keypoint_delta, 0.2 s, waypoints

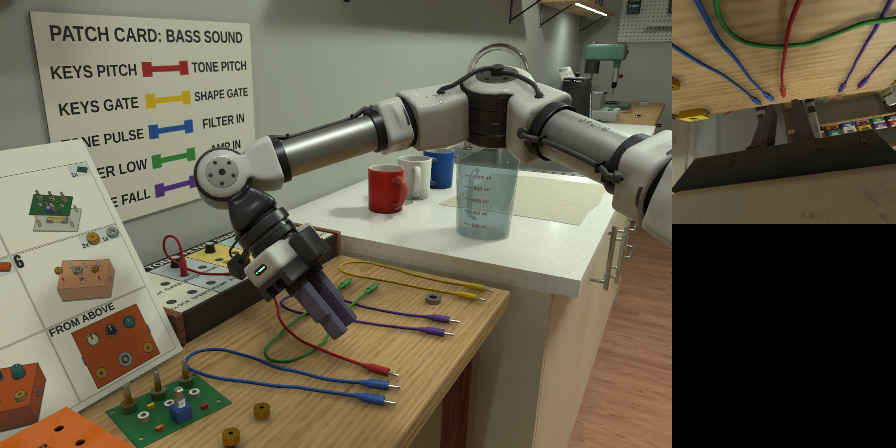R 3 312 599, 63 73 -25, 38 -1 92, 22. Base. Camera 342, 0 30 95, 100 0 0

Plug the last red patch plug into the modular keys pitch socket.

R501518497506493499505494499 B500500500
